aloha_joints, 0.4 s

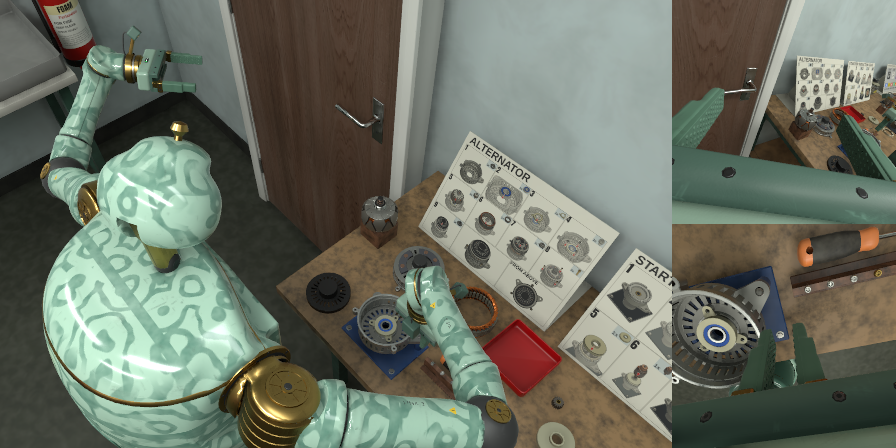R joints 70 43 -90 108 -140 96 37, 407 -188 132, 1 -1 -100, 0 -100 1, 18. L joints -15 59 51 81 -79 94 -87, 383 566 408, 77 -63 -15, -61 -78 12, 110. Torso joints 462. Base. Camera -71 -521 1283, 38 47 -80, 76 -65 -3
[-0.263, 1.027, 0.888, 1.414, -1.373, 1.633, -1.527, 1.00, 1.226, 0.753, -1.576, 1.878, -2.450, 1.679, 0.649, 0.17, 0.462, 0.000, 0.000, 0.000]

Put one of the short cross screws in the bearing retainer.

[-0.263, 1.027, 0.888, 1.413, -1.373, 1.633, -1.527, 1.00, 1.121, 0.804, -1.586, 1.786, -2.461, 1.533, 0.593, 0.17, 0.462, 0.000, 0.000, 0.000]
